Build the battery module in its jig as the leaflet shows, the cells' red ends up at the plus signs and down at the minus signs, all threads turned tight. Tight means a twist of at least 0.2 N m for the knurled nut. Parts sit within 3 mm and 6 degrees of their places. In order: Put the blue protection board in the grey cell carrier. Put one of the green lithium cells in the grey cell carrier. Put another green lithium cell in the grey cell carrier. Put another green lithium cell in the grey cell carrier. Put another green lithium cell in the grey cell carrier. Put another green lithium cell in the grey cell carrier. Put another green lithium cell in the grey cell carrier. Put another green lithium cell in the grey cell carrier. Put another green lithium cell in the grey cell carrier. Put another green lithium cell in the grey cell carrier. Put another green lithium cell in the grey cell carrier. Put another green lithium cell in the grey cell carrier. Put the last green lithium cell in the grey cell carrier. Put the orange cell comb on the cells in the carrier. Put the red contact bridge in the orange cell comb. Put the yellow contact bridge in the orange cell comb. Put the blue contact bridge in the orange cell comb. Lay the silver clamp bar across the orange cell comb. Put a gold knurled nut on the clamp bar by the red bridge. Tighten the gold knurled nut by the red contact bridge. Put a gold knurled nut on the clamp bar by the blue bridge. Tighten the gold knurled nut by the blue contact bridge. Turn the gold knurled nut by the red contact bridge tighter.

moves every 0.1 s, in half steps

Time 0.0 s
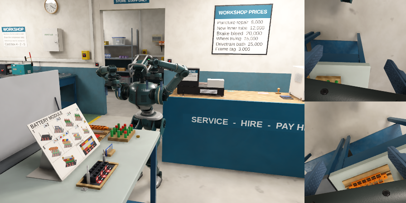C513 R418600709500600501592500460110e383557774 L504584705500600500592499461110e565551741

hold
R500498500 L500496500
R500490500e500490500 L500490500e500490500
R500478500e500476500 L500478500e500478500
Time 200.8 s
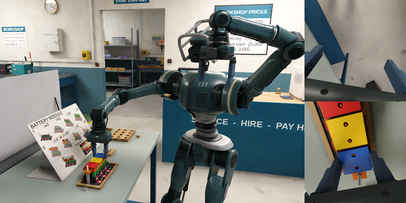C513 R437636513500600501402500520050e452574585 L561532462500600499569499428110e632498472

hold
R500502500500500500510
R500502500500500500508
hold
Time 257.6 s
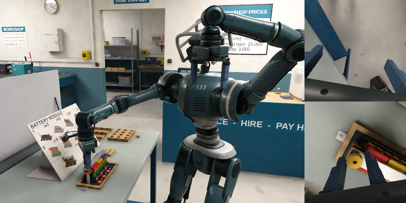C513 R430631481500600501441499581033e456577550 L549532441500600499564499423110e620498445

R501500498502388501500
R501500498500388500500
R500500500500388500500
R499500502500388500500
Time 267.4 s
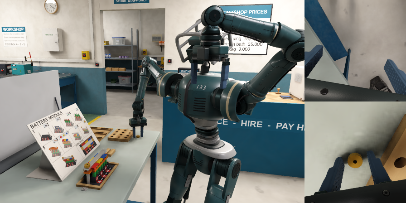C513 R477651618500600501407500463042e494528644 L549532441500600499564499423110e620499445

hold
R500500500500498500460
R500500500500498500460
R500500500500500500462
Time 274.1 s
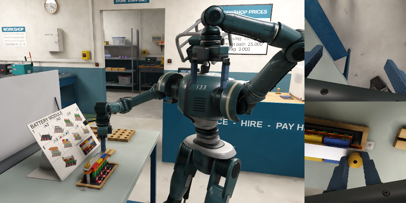C513 R439630522499600500494500600024e457590593 L549532441500600499564499423110e620498445

R502502501499620497500e499498502
R502502501499620497500
R502502501499620497500e502502501
R502502501498620499500e499494504
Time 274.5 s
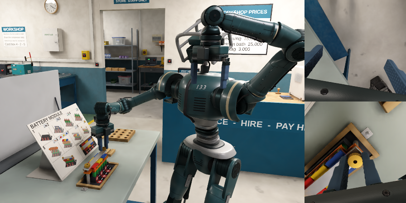C513 R439630522500600500573500568024e457590593 L549532441500600499564499423110e620498445

R502502501498620499500
R500502500498610499500
R500502500498572499500
hold
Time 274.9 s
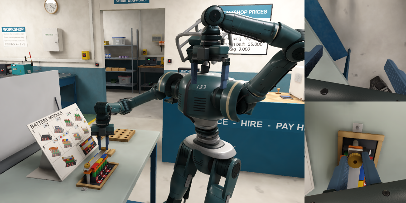C513 R439630522500600500599500510024e457591593 L549532441500600499564499423110e621498445

hold
hold
R500502500500500500510
R500502500500500500509
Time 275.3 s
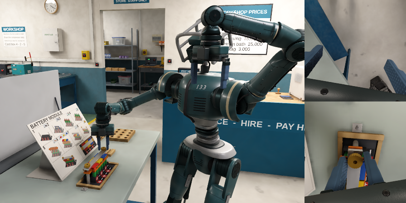C513 R439631522500600500600500510034e457591593 L549532441500600499564499423110e621498445

R500500500
hold
R500498500500472500500
R500500500500426500500
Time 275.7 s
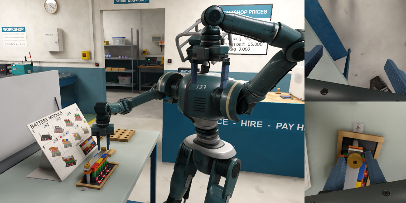C513 R439630522500600500597500525033e457591593 L549532441500600499564499423110e621498445

R500500500502394501500
R500500500502382501500
R500498500500380500500
R500500500500380500500
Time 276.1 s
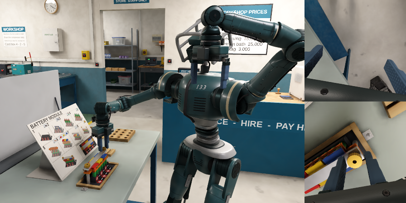C513 R439630522500600500543500590033e456587594 L549532441500600499564499423110e621498445

R500500500499382502500
R500500500501382503500
R500500500501380503500
R500500500500380500500
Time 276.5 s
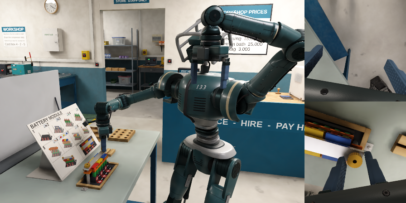C513 R439630522500600500458499591033e455584595 L549532441500600499564499423110e621498445

R500500500500380500500
R500500500502380501500
R500500500501380503500
R500500500500380500500
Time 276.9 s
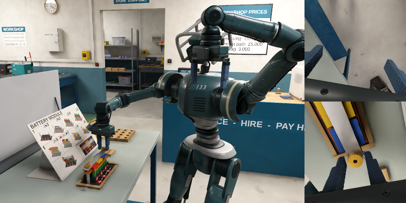C513 R439631522500600500403500524033e454582595 L549532441500600499564499423110e621498445

R500500500500380500500
R500500500500382500500
R500500500501382503500
R500500500501382503500
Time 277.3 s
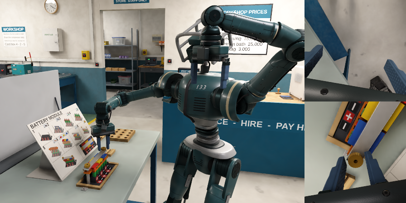C513 R439630522499600500419500441033e453579596 L549532441500600499564499423110e621498445

R501500498500378500500
R500500500500380500500
R500500500502382501500
R500500500502380501500
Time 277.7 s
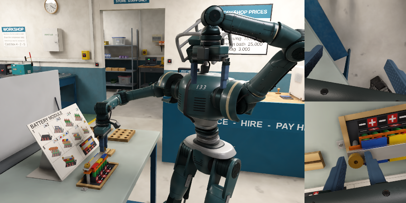C513 R439631522500600500495500400033e453577596 L549532441500600499564499423110e621498445

R498500499500380500500
R500500500499380502500
R500500500501382503500
R500500500502380501500
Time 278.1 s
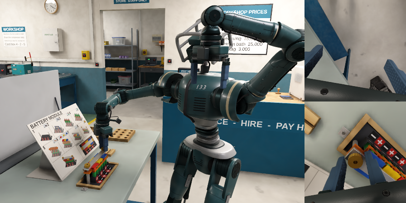C513 R439631522500600500574501433033e452576596 L549532441500600499564499423110e621498445

R500500500502406501467
R500500500500454500500
R500500500
hold
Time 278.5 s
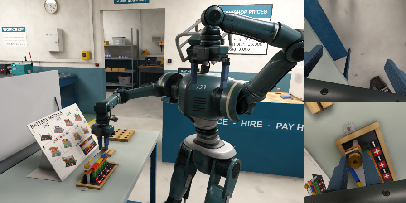C513 R439630522500600500591500460024e452575596 L549532441500600499564499423110e621498445

R500500500500526500500
R500500500500574500500
R500500500498610499500
R500500500498620499500
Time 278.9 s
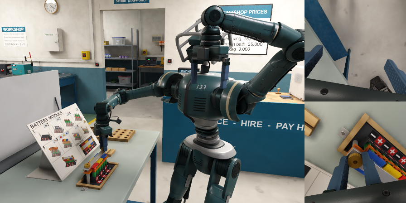C513 R439631522499600500554501416024e452576596 L549532441500600499564499423110e621498445

R500500500498620499500
R500500500499620497500
R500500500498620499500
R500500500498620499500
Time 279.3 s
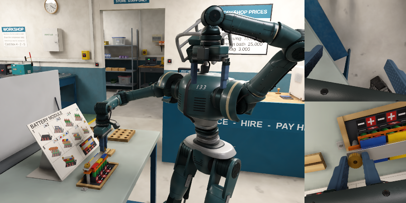C513 R439631522500600501469501405024e453578595 L549532441500600499564499423110e621498445

R500500500498620499500
R500500500498622499500
R500500500498622499500e501502503
R499500502498620499500
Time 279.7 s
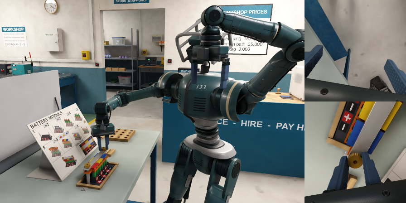C513 R439631522500600501406500465024e453580595 L549532441500600499564499423110e621498445

R499500502498620499500
R499500502498622499500
R501500503500622500500
R502500501500622500500
